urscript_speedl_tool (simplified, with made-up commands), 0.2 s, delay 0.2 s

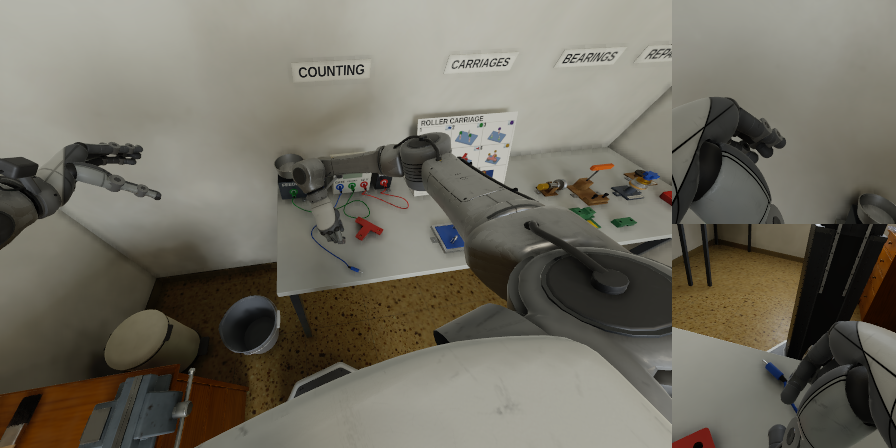R 24 605 442, 41 91 6, 8 3 -100, 11, tips 17 31 122, 18 70 124, 7 47 80, -11 43 71. L -392 289 371, 51 63 59, 60 24 -77, 104, tips 9 10 133, 25 -112 135, 7 -113 135, -11 -113 131. Base. Camera 676, 0 78 63, 100 0 0

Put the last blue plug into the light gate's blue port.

right: speedl(in_tool([-0.005, 0.102, 0.026, -0.32, 0.03, 0.63]), a=5)
right: rq_move(228)
right: set_thumb([0.000, 0.000, 0.000])
right: set_index([0.000, 0.000, 0.000])
right: set_middle([0.000, 0.000, 0.000])
right: set_ring([0.000, 0.000, 0.000])
left: speedl(in_tool([0.000, 0.000, 0.000, 0.00, 0.00, 0.00]), a=5)
left: rq_move(0)
left: set_thumb([0.000, 0.000, 0.000])
left: set_index([0.000, 0.000, 0.000])
left: set_middle([0.000, 0.000, 0.000])
left: set_ring([0.000, 0.000, 0.000])
set_base([0.000, 0.000, 0.00])
